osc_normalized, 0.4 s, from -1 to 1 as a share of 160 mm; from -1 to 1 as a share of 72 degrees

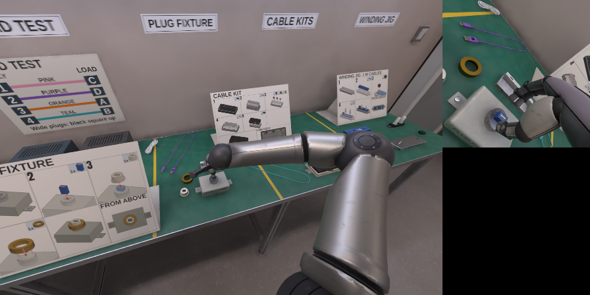R 508 -209 885, 3 -1 -100, 97 -24 3, 35, tips 12 16 105, 20 64 106, 5 63 105, -8 34 55. Base. Camera 125 -43 1357, 67 -37 -64, -48 -88 0

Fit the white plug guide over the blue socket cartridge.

[0.089, 0.447, -0.015, 0.004, 0.016, 0.206, 0.06, 0.000, 0.000, 0.000, 0.000, 0.000, 0.000, 0.000, 0.000, 0.000, 0.000, 0.000, 0.000, 0.000, 0.000, 0.000]
